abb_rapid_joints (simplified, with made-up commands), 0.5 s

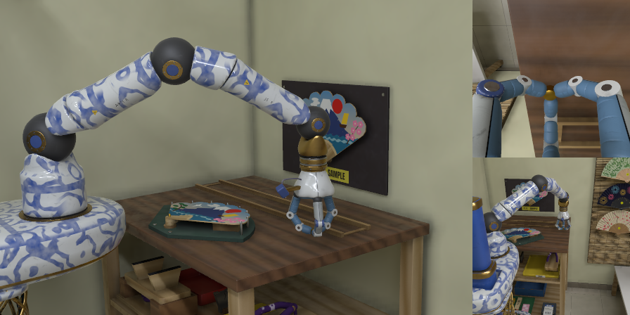R joints 51 56 26 71 -25 58 -82, 522 -351 31, 0 -1 -100, 51 86 0, 11, tips 0 -15 132, 11 6 132, -11 6 132. Torso joints 524. Base. Camera -391 -1358 473, 56 80 -19, 82 -58 -3
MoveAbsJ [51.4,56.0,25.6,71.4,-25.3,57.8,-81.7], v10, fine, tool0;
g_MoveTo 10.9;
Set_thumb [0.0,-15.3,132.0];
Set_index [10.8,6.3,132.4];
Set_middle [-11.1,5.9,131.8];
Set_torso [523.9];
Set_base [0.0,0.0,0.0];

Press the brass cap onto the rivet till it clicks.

MoveAbsJ [51.8,52.5,26.3,73.4,-24.0,59.6,-81.1], v60, fine, tool0;
g_MoveTo 0.0;
Set_thumb [0.0,-10.3,129.1];
Set_index [3.2,1.6,126.8];
Set_middle [-5.3,2.7,127.5];
Set_base [-0.1,0.0,0.0];
